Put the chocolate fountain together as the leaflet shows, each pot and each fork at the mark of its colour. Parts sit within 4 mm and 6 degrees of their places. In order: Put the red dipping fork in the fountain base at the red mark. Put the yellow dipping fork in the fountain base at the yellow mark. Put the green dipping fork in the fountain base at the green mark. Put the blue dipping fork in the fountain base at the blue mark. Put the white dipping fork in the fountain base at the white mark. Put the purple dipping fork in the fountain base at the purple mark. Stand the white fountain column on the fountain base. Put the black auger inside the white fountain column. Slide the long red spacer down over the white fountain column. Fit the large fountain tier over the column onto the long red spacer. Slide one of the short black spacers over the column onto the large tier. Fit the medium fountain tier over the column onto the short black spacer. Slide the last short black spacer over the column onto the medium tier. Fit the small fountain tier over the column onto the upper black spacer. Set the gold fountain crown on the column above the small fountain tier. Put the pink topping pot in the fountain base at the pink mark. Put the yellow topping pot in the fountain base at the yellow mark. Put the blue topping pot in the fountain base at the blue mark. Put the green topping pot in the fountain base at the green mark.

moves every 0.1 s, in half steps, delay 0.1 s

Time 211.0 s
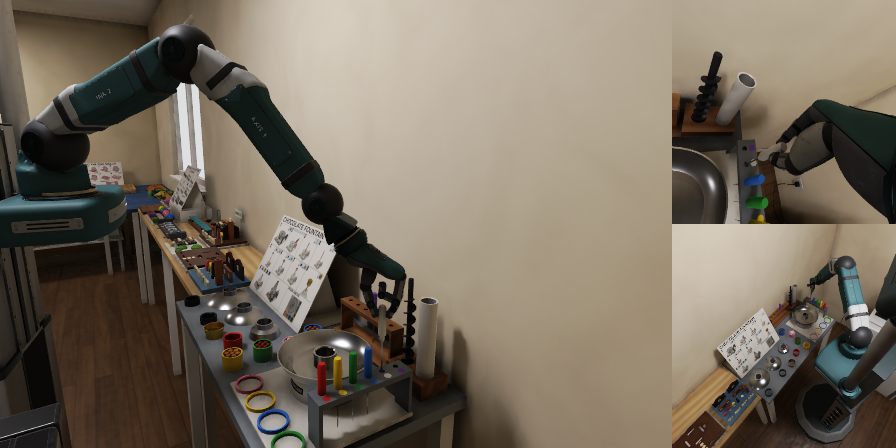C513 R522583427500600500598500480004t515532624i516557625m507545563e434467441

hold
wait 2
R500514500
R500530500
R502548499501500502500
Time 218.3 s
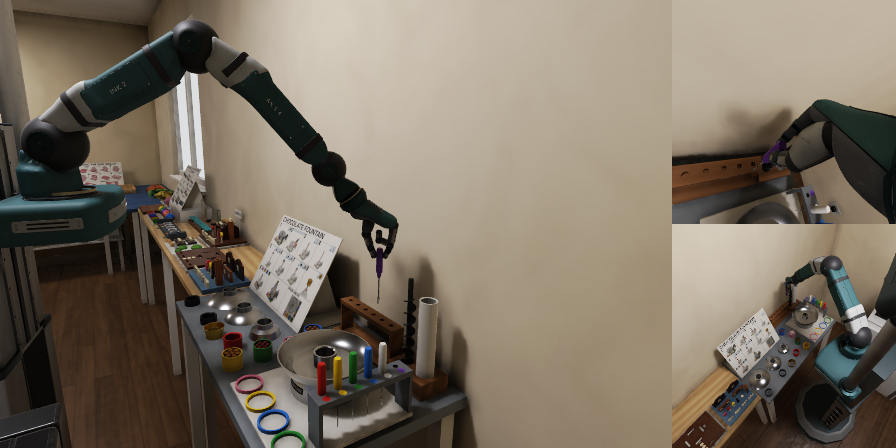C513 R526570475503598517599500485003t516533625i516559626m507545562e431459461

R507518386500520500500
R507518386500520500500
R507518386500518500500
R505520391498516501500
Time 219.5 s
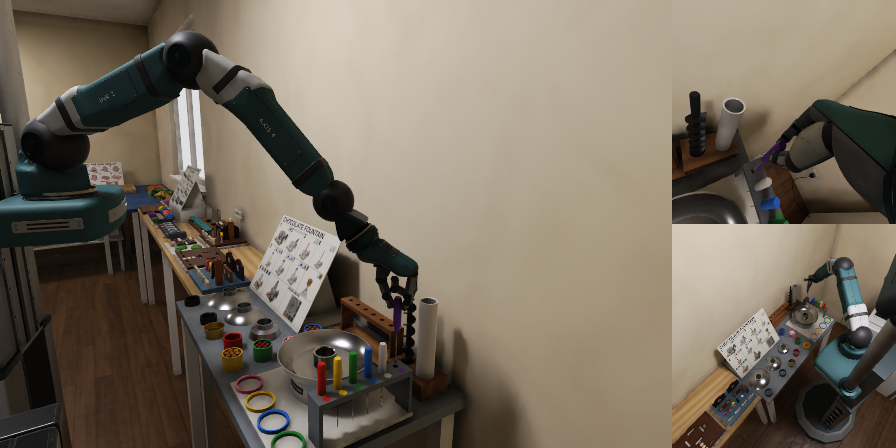C513 R529581431507598516592500460003t516533625i516559626m507545562e435469442

R500504500
R500506500
R500508500
R500510500
R500510500
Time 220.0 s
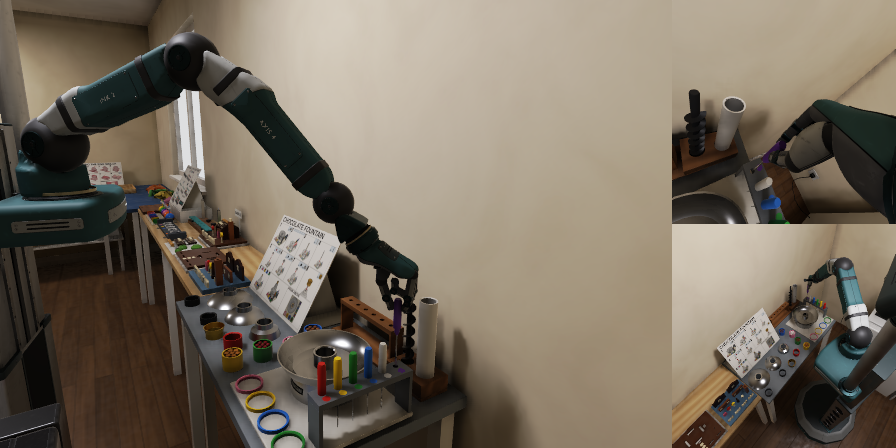C513 R529582431507598516592500460003t516533625i516559626m507545562e436470442

R500508500
R500504500
hold
hold
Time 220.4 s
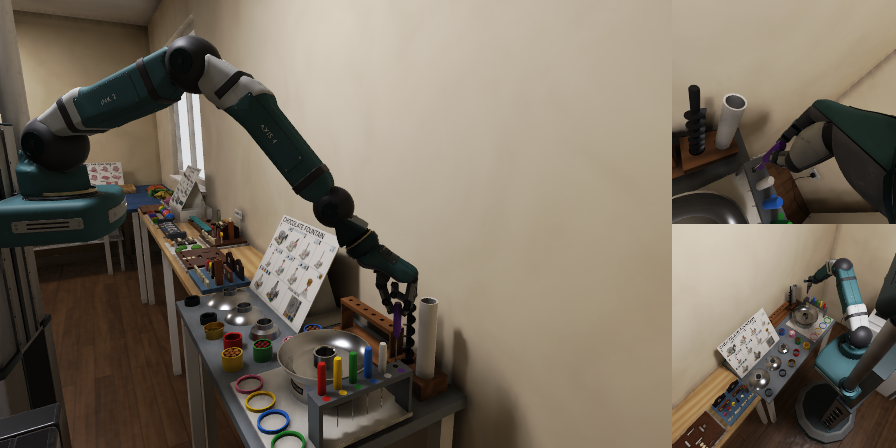C513 R529584431507598516592500461003t516533625i516559626m507545562e436471442

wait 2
R500514500
R500530500
R500548500
R500556500
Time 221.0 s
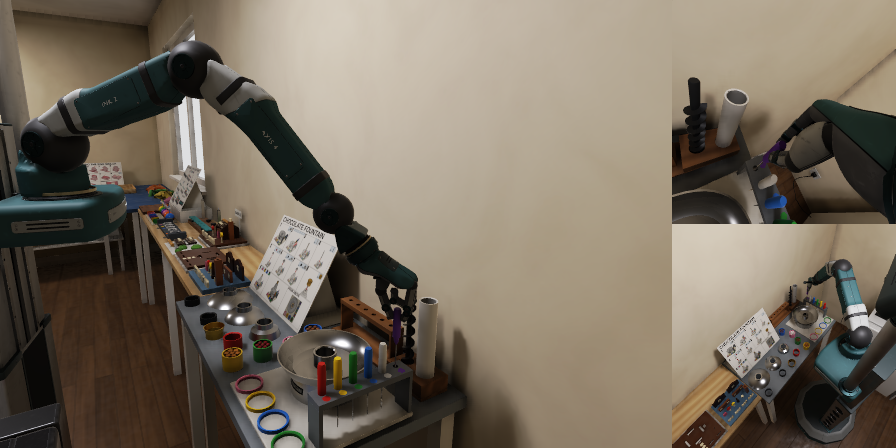C513 R530589431507598516592500461003t516533625i516559626m507545562e437475441

R499562498502502499500
R499558498
R500546500
R500532500
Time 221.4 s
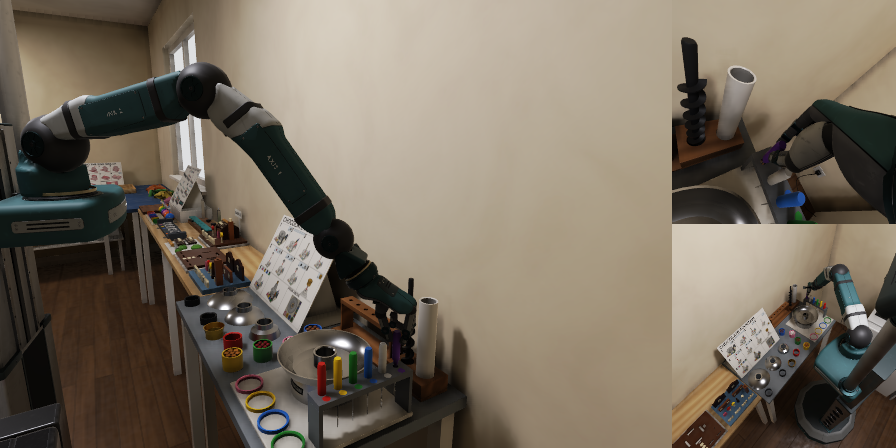C513 R529600431507598516591500460003t516533625i516559626m507545562e440482441

R500516500
hold
hold
hold
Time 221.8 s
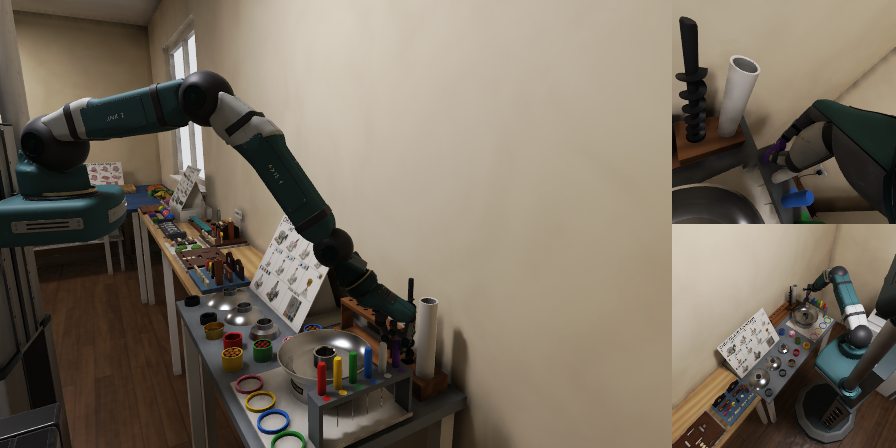C513 R529603431507598516591500460004t516533625i516559626m507545562e441485441

R500502500t501506498i501495498
Rt499500500i500499500
Rt500498500i500502500
Rt500496500i499504500
Rt500490500i499511500m500500502
R500498500t500478499i500522499m500497504
R500480500t500483500i500518500m500499507
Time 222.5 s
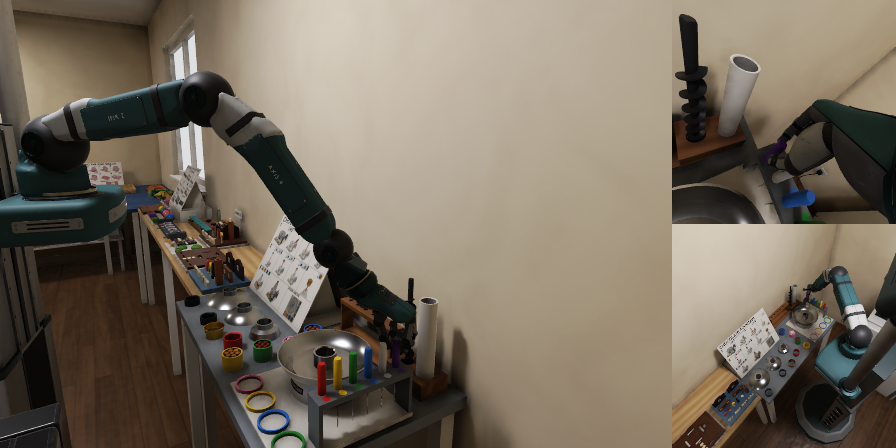C513 R529603431507598516591500460014t516526625i515567626m507545563e441486441

R500458500m500500506
R500430500i500503500m500500506
R503414503498498501500m500500505
R524420523494488502500
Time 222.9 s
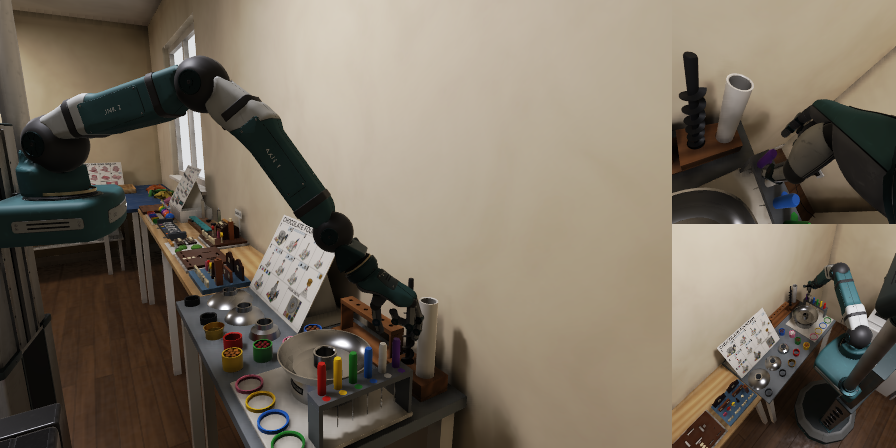C513 R530593431508598516592499460036t516512625i515581626m507543571e439479441

R546438547489476504500
R561458562485470506500
R564470565485468506500m500500501
R561478562484468504500
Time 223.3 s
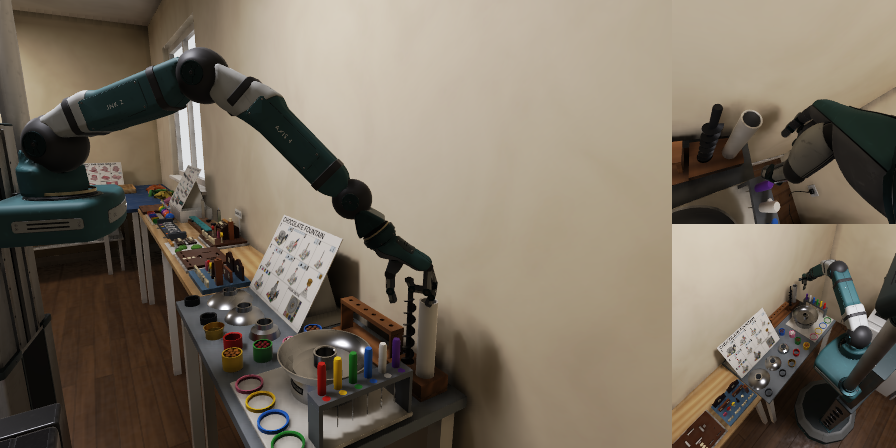C513 R540580441502600508598500479036t516512625i515581626m507543574e439477447

R554484556486472503500
R541498544489480500500
R525512527494488500500
R511512513497494499500
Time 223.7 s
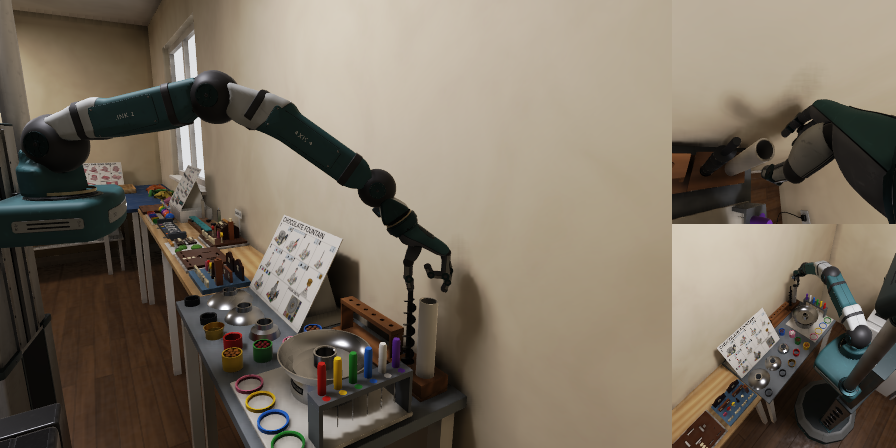C513 R549580450499600500600501494036t516512625i515581626m507543574e442486452

hold
hold
hold
hold
R501526502t500505500i500495500
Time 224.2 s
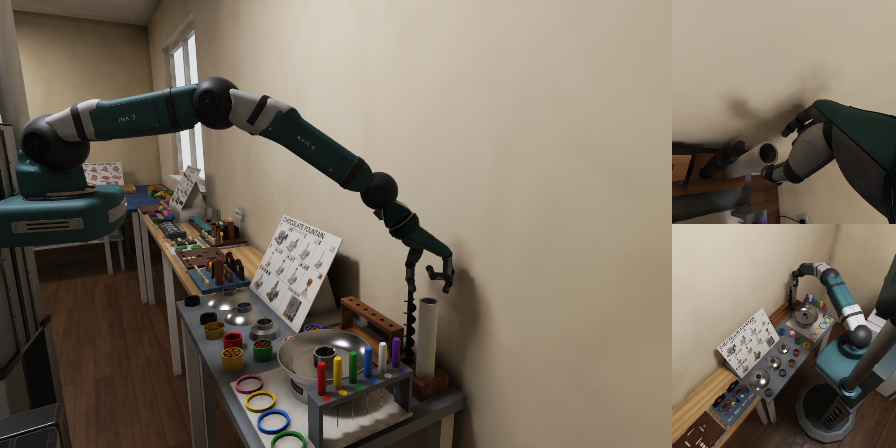C513 R549580451500600500600500495036t516512625i515581626m507543574e442487452

R501550502
R501556502i500495500
R502540499t499504500i500495500
R500522500t499504500i500495500
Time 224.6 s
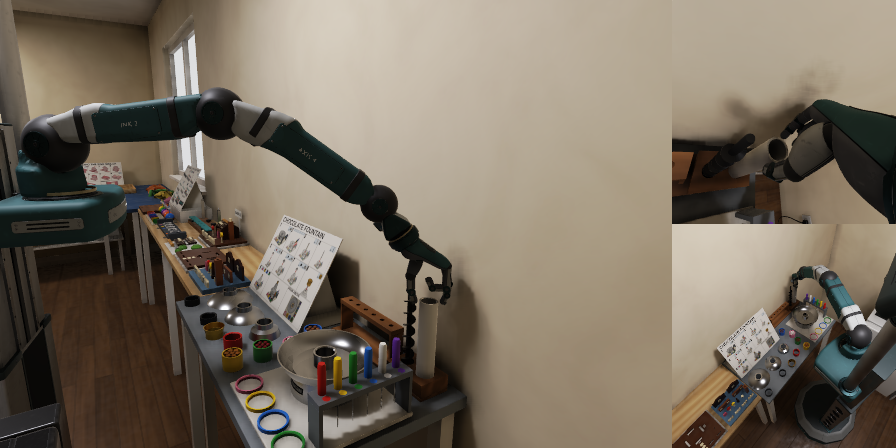C513 R550588451500600500600500495029t516516625i515577626m507543574e443492452

Rt500504500i500495500
Rt500505500i500494500
Rt500505500i500494500
Rt500504499i500496499
Rt500510498i501490498m500500497
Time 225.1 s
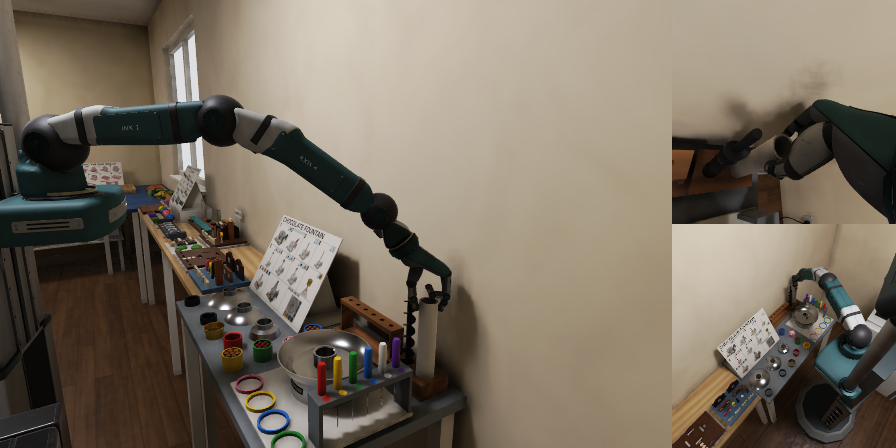C513 R550591451500600500600500495023t515520625i515571626m507543574e444495452

Rt501515496i502485496
Rt501516496i502485496m500500497
Rt501517496i502483495m500500497
Ri502483496m500500497
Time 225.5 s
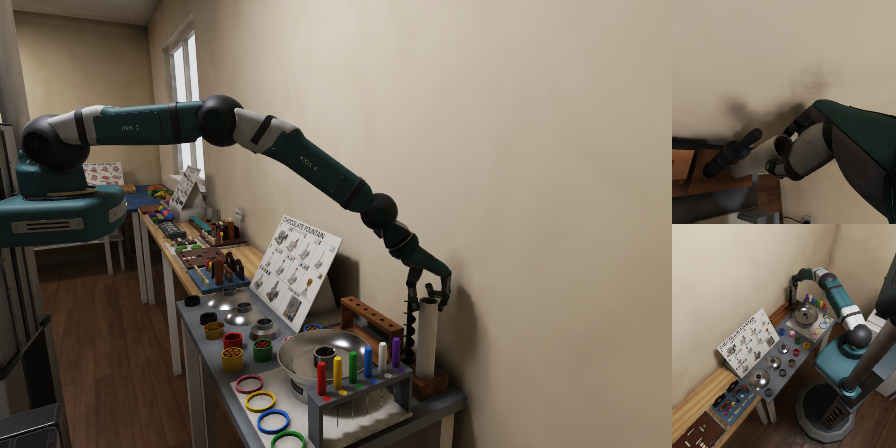C513 R550591451500600500600500495021t515521624i515570625m507543571e444495452

R500496500t502517497m500500497
R500480500m500500497
R499460498
R499434498m500500497
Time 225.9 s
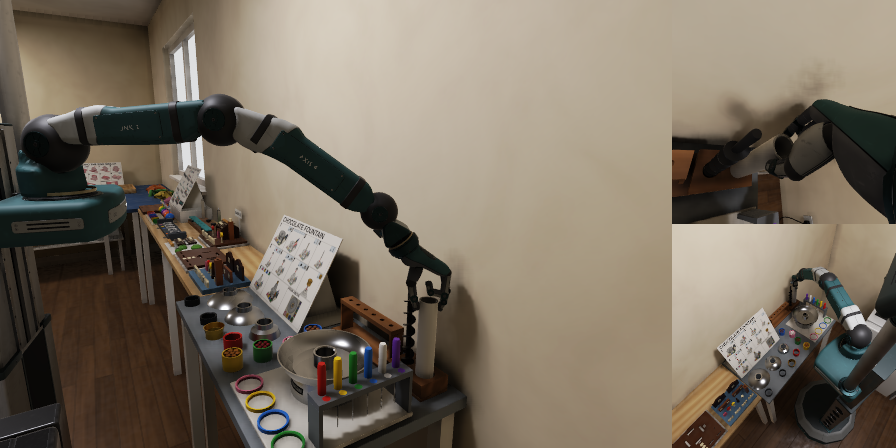C513 R550589451500600500600500495020t515521624i515570625m507543567e443492452

R496416500
R479410502m500500497
R455416500
R427438500
